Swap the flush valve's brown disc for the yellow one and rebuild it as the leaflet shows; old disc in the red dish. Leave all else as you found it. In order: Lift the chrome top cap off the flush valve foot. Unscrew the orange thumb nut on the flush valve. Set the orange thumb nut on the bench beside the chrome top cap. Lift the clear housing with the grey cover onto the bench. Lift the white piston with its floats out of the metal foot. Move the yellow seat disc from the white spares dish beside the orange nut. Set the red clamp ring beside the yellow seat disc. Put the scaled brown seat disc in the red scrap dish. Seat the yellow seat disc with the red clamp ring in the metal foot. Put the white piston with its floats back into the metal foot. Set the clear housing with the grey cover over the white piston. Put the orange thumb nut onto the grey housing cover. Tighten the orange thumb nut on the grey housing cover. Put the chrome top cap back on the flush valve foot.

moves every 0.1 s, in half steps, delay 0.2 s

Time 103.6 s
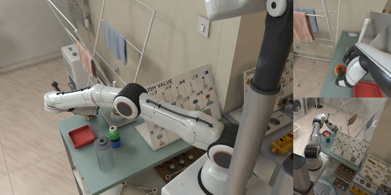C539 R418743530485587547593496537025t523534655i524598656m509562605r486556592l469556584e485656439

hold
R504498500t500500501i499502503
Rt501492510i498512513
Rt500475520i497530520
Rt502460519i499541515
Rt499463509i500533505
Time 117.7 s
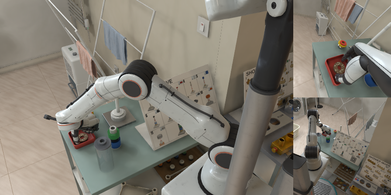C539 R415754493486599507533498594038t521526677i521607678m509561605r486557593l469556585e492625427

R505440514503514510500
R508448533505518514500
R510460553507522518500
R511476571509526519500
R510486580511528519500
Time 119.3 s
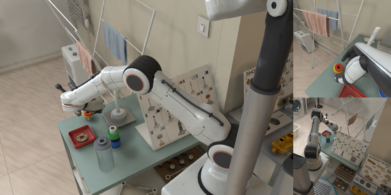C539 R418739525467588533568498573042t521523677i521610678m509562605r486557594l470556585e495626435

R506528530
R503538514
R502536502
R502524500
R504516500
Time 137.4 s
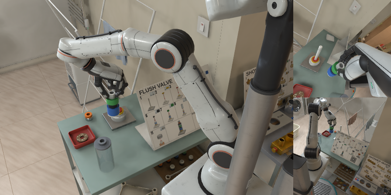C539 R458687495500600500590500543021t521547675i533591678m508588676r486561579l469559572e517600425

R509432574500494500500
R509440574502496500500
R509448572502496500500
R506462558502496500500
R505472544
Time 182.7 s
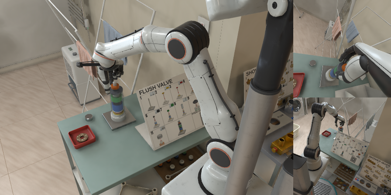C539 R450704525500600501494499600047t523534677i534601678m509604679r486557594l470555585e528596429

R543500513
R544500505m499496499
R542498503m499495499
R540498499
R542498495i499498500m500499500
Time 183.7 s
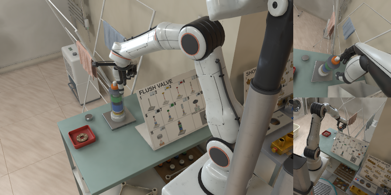C539 R467704525500600500494500600048t522532677i533602678m509601677r486557594l470555585e537591426

R484498553
R479498518
R475496484i500501500
R464496478
R455498489t505501500
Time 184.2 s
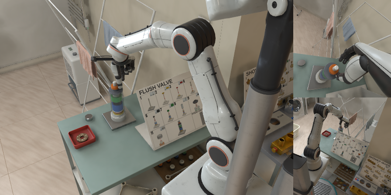C539 R463704535501600499494501600049t519531677i534600678m509602678r486557594l470555585e532596433

R456498507t509502501
R459498515t514504501
R467502490t517508501
R475506458t520511500
R484504441t520513500
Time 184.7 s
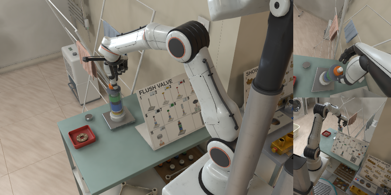C539 R455703535501600499493501600056t510524676i534601678m509602678r486557594l470555585e528598434

R486498447t518515499
R504496478t502507499
R519498509t493497500
R533500520t490495501
R539498513t493495500
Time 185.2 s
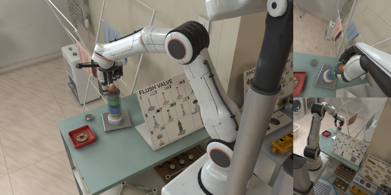C539 R450704524500600501493499600043t532537676i534601678m509602678r486557594l470555585e528596429

R543496507t494499500
R542496505t494502499
R540498501
R540498495t500501500
R535498485
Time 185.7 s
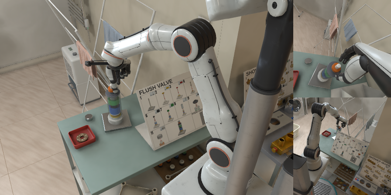C539 R460704527500600500494500600049t521531677i534601678m509602678r486557594l470555585e533594429

R527498480t502500500
R509498507t501500500
R491498537t501503500i500497500m500497500
R472500532t501507499i499496499m500496499r500500499l500500499
R460500507t500502500i500497500m500497500r500500501l500501500
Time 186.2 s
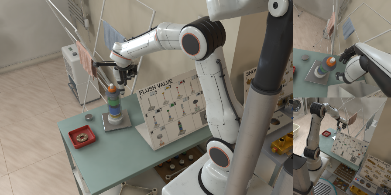C539 R467704526500600500494500600049t521532677i534601678m509602678r486557594l470555585e537592426

R465498492t500504500i500495500m500495500
R477496494m500495500r500500501
R486496495t503503501i500495500m500495500
R492498497500506502500t505505499m500497499r500500499l500500499
R496498498500538502500t508517496i499492498m500492497r500500496l500500497
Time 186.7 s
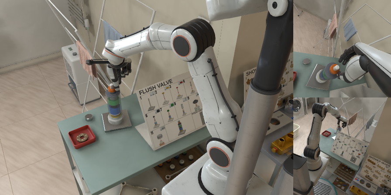C539 R459704530501600500494500600036t516537676i534595678m509595678r486557594l470556585e531595430

R496498498500574502500t508503500i500499500m500499500r500500499l500499500
R492498501500588500500t510502501i500502500m500502501r500500501
R490500503500588498500t513500502
R492504503500588498500t516503501
R494508502500584498500t518503501
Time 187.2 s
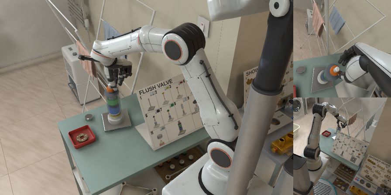C539 R459704529499600499537501593031t511539676i534591678m509591677r486557593l469555584e523600433

R492512503500576498500t519500501
R492512503500548498500t519496502
Rt518491503
Rt515487503
Rt512484504
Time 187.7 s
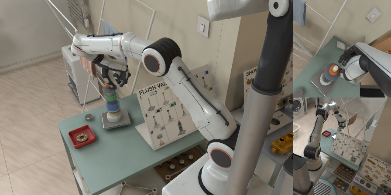C539 R458703530499600500587501549020t520551674i534592678m509592678r486557594l469555585e510616443

Rt509482504
Rt507480504
Rt507478504
Rt506477504
Rt506477504
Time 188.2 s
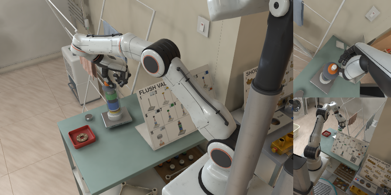C539 R459703530499600500588501548021t526550675i534592678m509592678r486557594l469555585e509617444

R494510500t506478503
Rt507480503
Rt508478502i500503500m500503500
R496512500500502498500t509473501i500508500m500508500
Rt510473501i500508500m500508500
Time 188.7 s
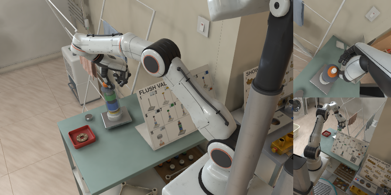C539 R459703530499600500587501548031t521540677i534592678m509592678r486557594l469555585e509616444

Rt511477500
R494512502
Rt514489501
Rt515494501
Rt516498501
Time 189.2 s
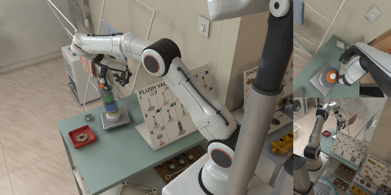C539 R458703529499600499587502549059t517520676i534601678m509601678r486557594l469555585e510616444

Rt517500501
Rt517502501
Rt518501501
Rt518499501
Rt517497501
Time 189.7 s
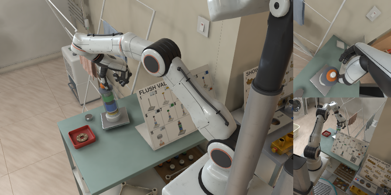C539 R458703529498600499587502549054t518526676i534601678m509601678r486557594l469555585e510616444

hold
Rt516493502
Rt516491502
Rt516489502
hold
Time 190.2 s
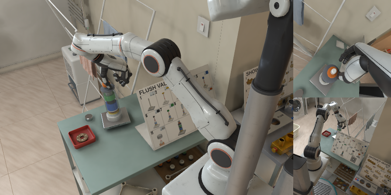C539 R459703529499600499587502548044t521536676i534601678m509601678r486557594l469555585e510617444

Rt515487501
R496512500t515486501
R498512498t515485501
R500512496t515486501
R500512494t515487501
R500514494t515488501
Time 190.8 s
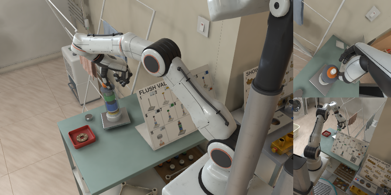C539 R459703529499600499587501548046t522533676i534601678m509601678r486557594l469555585e510616444

R502512494
R504512494
R503512492t514490501
R503512492t513491501
R502510494
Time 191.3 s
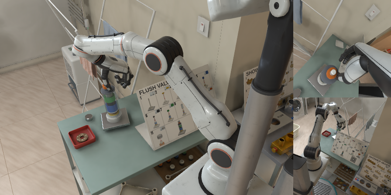C539 R461704526499600499587502549050t523530677i534601678m509601678r486557594l469555585e511613442

R502510494t512492501
R504508494
R504508494t511493501
R502506494
R502504496t510494501
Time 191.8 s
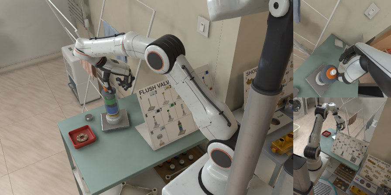C539 R462705524499600500587501549050t523529677i534601678m509601678r486557594l469555585e513611440

R502504496
R502502498t510495501
R502500496t509496501
R500494496
R500490496t509497500
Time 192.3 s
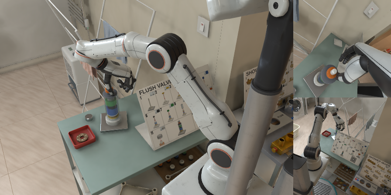C539 R464706521500600500587501549051t522529677i534601678m509601678r486557594l469555585e513610439

R500488496t507497500
R500486496t506498500
Rt505499500
R502494500t503500500
Rt502501500
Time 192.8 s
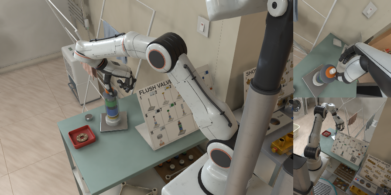C539 R464705520500600500588500548052t525528677i534601678m509601678r486557594l469555585e514609438

Rt501502499
R500496502500496500500t500502499
R498498504500486500500t500503499
R496498506500476502500t500503500
R497498508500468502500t499502500
R495500508502466500500
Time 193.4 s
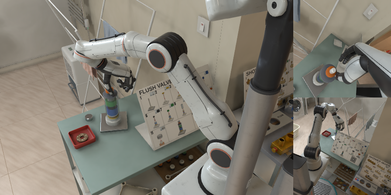C539 R464705520501600500585500552050t524530677i534601678m509601678r486557594l469555585e514608437

R495498508502466500500t499501500
R494498506500464502500t499501500
R496496504500464502500
R496498502502464502500
R494498502502464502500t499500500
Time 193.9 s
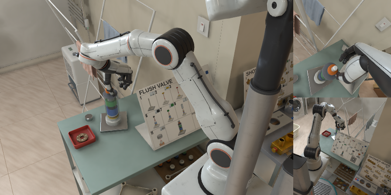C539 R462705523501600499564500577048t522532677i534601678m509601678r486557594l469555585e519603434

R494496502502464502500t499499500
R496496500500464502500
R498496500500474500500
R500496500502490500500
hold
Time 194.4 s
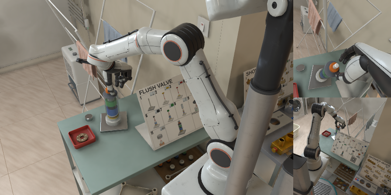C539 R459705523500600500533500594048t521532677i534601678m509601678r486557594l469555585e525598430

R504500498500500502500
hold
hold
R496496500500478500500
R488494501500456500500
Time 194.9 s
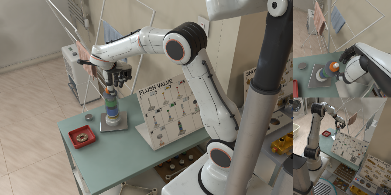C539 R459705523500600500528500596048t521532677i534601678m509601678r486557594l469555585e526597429

R486492497500446500500
R484494495500444502500
R481494493500444502500
R481496491500450502500t500503500i500499500m500497500
R485496491500464504500t500504499m500499499
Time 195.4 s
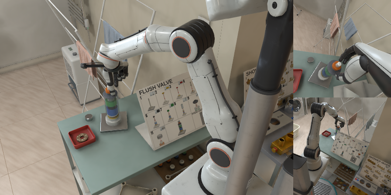C539 R456704523501600500491501600048t521532677i534601678m509601678r486557594l469555585e531594428

R491496493500476504500t501513498i499495500m500495499r500501497l501501497
R498496496500488502500t500503500i500497500m500496500r499500500l501500500
Rt500501501i500496500m500497501r500500501
R502498500t499500501i501496500m500502501
R502500500500506502500
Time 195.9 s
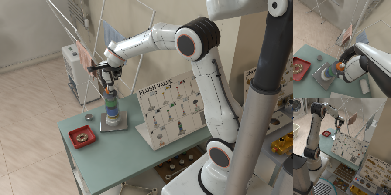C539 R452704521501600500461500592035t522541675i533597678m509597677r486557592l470556583e534593427

R502500498500526500500t500504499i500499500m500497499
R502500498500546500500t501515496i499494498m500490497r500501496l500501497
R500498498500558500500t503525492i498488496m500485495r500500496l501500496
R500498500500572500500t504529490i498485496m499486495r500500496l501501496
R500498500500580498500t506527491i498487496r500500496l501501496
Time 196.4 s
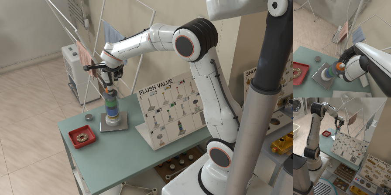C539 R452704521500600500479500598031t520542676i534595678m509594677r486557593l470555584e532594427

R502498500500584498500t508528491i497487497m499486495r500500496
R502498500500578498500t510526492i497488497r500501496l500501497
R504498500500548498500t512523493i497490498m500487496r499501496l500501497
Rt515520495i498493498m499489497r499501496l500501497
R506498498498504498500t517516496i498495498m499490497r499501496l500501497
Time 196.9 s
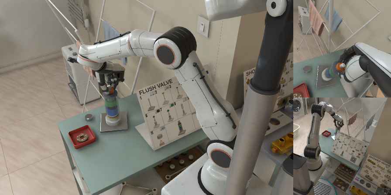C539 R451704522499600500547500588028t513543675i534591677m509594677r486557586l470557578e518602432

Rt517513498i498497499m499492498r500501497l500501497
Rt515510498i498497499m499493497r500502497
R504498500t513509498i498497499
Rt507508498m499494498l500501499
Rt501504500i500499500m500497500
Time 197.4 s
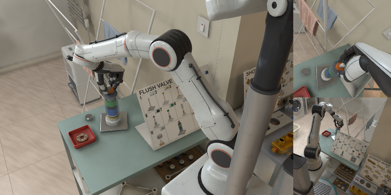C539 R451704522500600500552500585031t521542676i534593677m509595678r486559581l469559573e517604433

Rt497500500i501500500m501500500r500499501l500500501
Rt497499500i500501500m501501500
Rt498498500i500502500m500502500
Ri500503500m500502500
Rt499497500i500504500m500503500
Rt500494500i499505500m500503500r500499505l500499502
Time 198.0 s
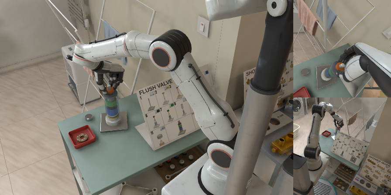C539 R451704522500600500554500584034t521540676i534595678m509596678r486559581l468559573e516604433

Rt500494500i499503500l501497507
Rl501498504
Rr500499507l502497505
Rl501498504
Rr500500506
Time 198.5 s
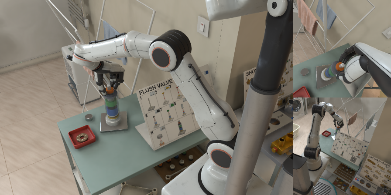C539 R451704522500600500554500584045t521534676i534600678m509600678r486558586l469556578e516604433

Rr500500503l500500502
Rl500501502
hold
R504488500
R504472500t500499500i500501500
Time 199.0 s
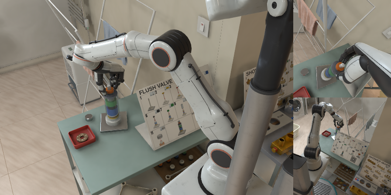C539 R451704522500600500554500584045t521533676i534600678m509600678r486557593l469555584e516604433

R502452500t500496500i500503500m500503499
R502440500
R490444503500498500500m500503500
R472464506
R451492512500496500500
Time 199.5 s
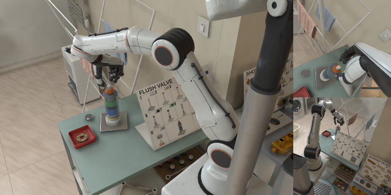C539 R451693522500600500554500584052t521530676i534603678m509603677r486557593l469555584e518602432

R431514517500494500500
R421532520500494500500
R417546520500494500500
R427562517500494502500
R443576514502494502500
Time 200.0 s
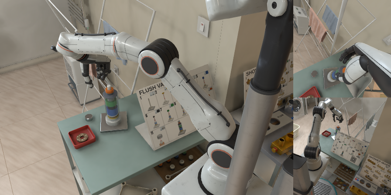C539 R434695526501600499550500587052t521530676i534603678m509603678r486557593l469555584e508613436

R455586511502492504500
R465594509502492504500
R476598508502492504500
R482598505500494502500
R490596503500494502500
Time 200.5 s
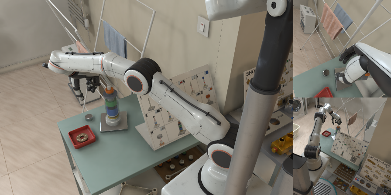C539 R420718530501600500545500590052t521530676i534603678m509603678r486557593l469555584e495633442

R494594502502494504500
R498578502502494504500
R502558500
R502534500500498502500
hold
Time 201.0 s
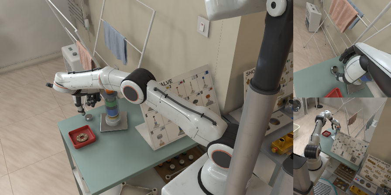C539 R417743531501600500539500592052t521530676i534603678m509603678r486557593l469555584e491644445

hold
R504496500
hold
hold
R502502500
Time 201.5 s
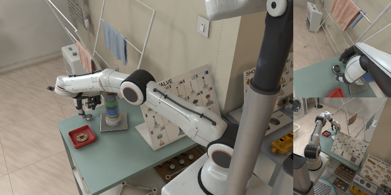C539 R417746530500600500539500592052t521530676i534603678m509603678r486557593l469555584e491646445

R502518498
R504534498
R504536498
R502530500
R502520500
